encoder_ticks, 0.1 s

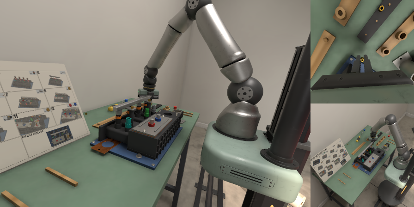R joints 5 32 -11 116 10 33 23, 483 -112 43, 0 0 -100, -73 -69 0, 9. Torso joints 544. Base. Camera 135 655 311, 35 -90 -26, -91 -39 12
2105,2412,1923,3365,2166,2428,2315,9,544,0,0,2048

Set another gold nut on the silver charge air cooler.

2067,2392,1916,3299,2147,2513,2345,0,544,0,0,2048
